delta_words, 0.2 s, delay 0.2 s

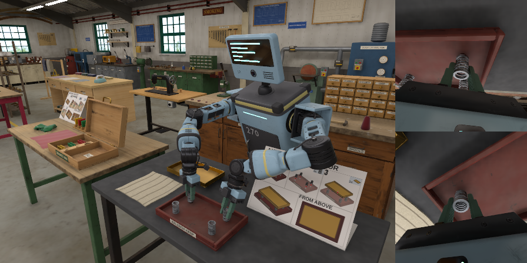R -48 690 1087, 0 100 0, 54 0 -84, 31. L 106 689 945, -29 94 -18, 54 0 -84, 30. Base. Camera 742, -1 32 95, 100 2 0

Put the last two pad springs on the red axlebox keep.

R down 12 tipaway 0 close 31 L down 12 near 1 tipaway 0 close 30 B500500500
